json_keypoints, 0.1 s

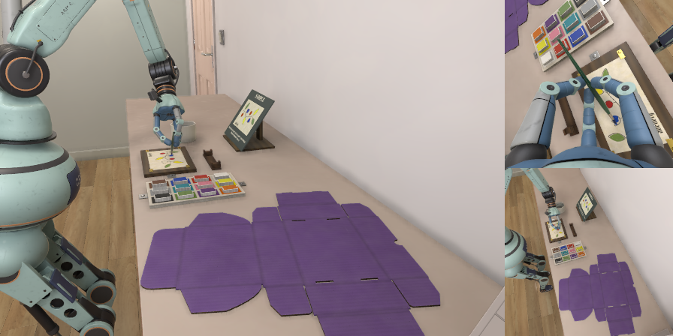R 345 19 82, 0 -67 -74, -48 65 -59, 10, tips 0 -13 146, 10 6 145, -11 7 146. Base. Camera 237 -1127 418, 28 89 -35, 96 -30 0
{"arm": {"points": [344.4, 99.2, 171.3, 351.6, 9.2, 90.9, 337.5, 28.5, 73.5], "thumb": [0.0, -13.2, 146.4], "index": [10.3, 5.8, 145.3], "middle": [-11.4, 6.8, 146.5]}, "base": [0.0, 0.0, 0.000]}

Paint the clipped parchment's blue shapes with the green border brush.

{"arm": {"points": [337.9, 97.4, 171.4, 342.8, 10.5, 88.1, 333.3, 23.6, 76.3], "thumb": [0.0, -12.0, 145.8], "index": [6.0, 3.4, 143.0], "middle": [-9.4, 7.5, 145.9]}, "base": [0.0, -0.2, 0.000]}
